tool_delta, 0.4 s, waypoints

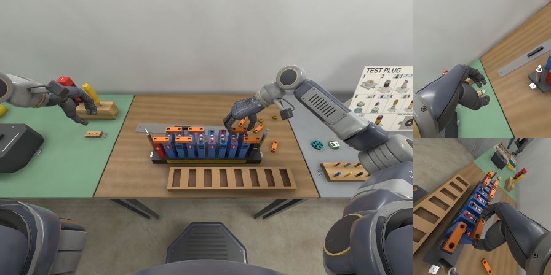R 125 463 373, 0 100 1, -100 0 -1, 55, tips 15 10 124, 24 81 125, 7 80 125, -10 42 56, -22 42 51. L -382 365 343, 0 100 0, 0 0 -100, 29, tips 14 -25 124, 24 -69 125, 6 -69 125, -10 -40 66, -21 -39 60. Base. Head 0 54. Camera 627, 0 81 58, 100 0 0

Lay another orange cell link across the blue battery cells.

R500500499500500501502t500498500i500502500m500502500r500500500l501500500 L500500499500500501501t500501500i500500500m500500500r500500500l500500500 B500500500 E502500
